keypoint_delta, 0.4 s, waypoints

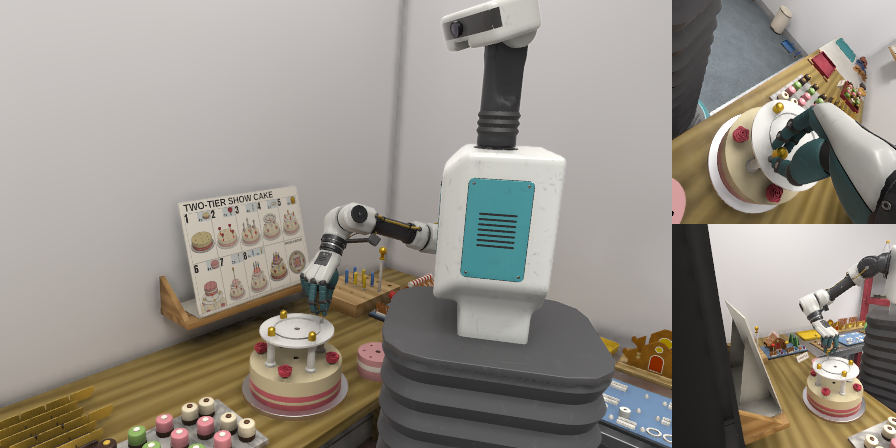R -14 497 1125, -2 100 -3, -45 -4 -89, 9, tips 15 34 124, 24 56 125, 6 59 125, -11 42 56, -22 42 51. Base. Camera 691, 1 25 97, 100 -4 0

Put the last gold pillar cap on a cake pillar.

R500518500496500493504501508t501510497i498493497m500495498r500500500l501499501 B500500500
